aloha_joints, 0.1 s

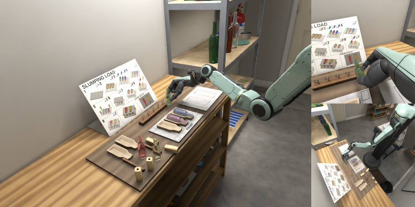R joints 27 23 84 32 -60 18, 754 -196 85, 41 56 -72, 81 -58 2, 12, tips 20 33 149, 21 77 150, 8 53 80, -14 49 72. Torso joints 672. Base. Camera 219 786 697, 47 -73 -50, -86 -49 -10
[0.480, 0.400, 1.458, 0.551, -1.047, 0.320, 0.11, 0.020, 0.033, 0.149, 0.021, 0.077, 0.150, 0.008, 0.053, 0.080, -0.014, 0.049, 0.072, 0.672, 0.000, 0.000, 0.000]

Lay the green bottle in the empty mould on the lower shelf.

[0.463, 0.457, 1.492, 0.528, -1.227, 0.206, 0.00, 0.021, 0.046, 0.145, 0.023, 0.063, 0.147, 0.008, 0.053, 0.078, -0.014, 0.050, 0.070, 0.672, 0.000, 0.000, 0.000]
